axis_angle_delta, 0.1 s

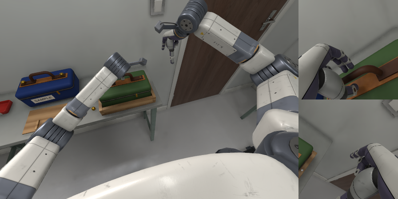R 598 -266 284, 0 0 -100, 100 0 0, 72, tips 15 -12 123, 16 105 124, 6 44 74, -10 40 66, -22 39 60. L 630 -29 188, 22 2 -98, -98 -3 -22, 31, tips 15 -24 124, 24 -70 125, 6 -70 125, -10 -41 62, -22 -40 57. Base. Camera 120 -22 632, 56 -18 -81, -30 -95 0

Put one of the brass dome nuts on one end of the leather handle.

right position: 0.0 0.0 0.0; gripper: 7.2; thumb: 0.0 0.0 0.0; index: 0.0 0.0 0.0; middle: 0.0 0.0 0.0; ring: 0.0 -0.1 0.0; little: 0.1 0.0 0.0
left position: 0.0 0.0 0.8; gripper: 3.1; thumb: 0.0 0.0 0.0; index: 0.0 0.0 0.0; middle: 0.0 0.0 0.0; ring: 0.0 0.0 0.1; little: 0.0 0.0 0.0
base: 0.0 0.0 0.0
